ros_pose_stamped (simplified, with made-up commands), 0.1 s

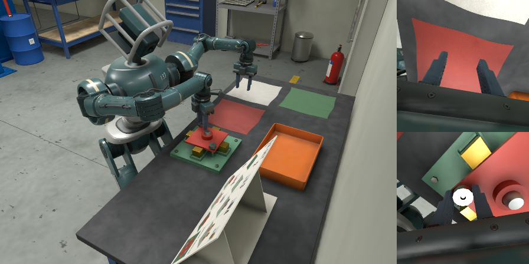R 269 148 86, 1 -1 -100, 99 -17 1, 31. L 182 506 112, 3 -7 -100, 94 34 0, 50. Base. Camera 1071 -571 819, -61 53 -58, 66 75 -1
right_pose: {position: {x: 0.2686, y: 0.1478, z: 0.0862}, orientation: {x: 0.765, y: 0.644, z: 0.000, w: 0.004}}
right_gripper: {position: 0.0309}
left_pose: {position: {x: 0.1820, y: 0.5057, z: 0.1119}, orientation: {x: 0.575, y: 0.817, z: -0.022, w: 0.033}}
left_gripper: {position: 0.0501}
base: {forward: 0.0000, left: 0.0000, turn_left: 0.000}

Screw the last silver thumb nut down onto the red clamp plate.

right_pose: {position: {x: 0.2696, y: 0.1486, z: 0.0847}, orientation: {x: 0.884, y: 0.467, z: 0.005, w: 0.004}}
right_gripper: {position: 0.0004}
left_pose: {position: {x: 0.1817, y: 0.5056, z: 0.1117}, orientation: {x: 0.575, y: 0.817, z: -0.022, w: 0.033}}
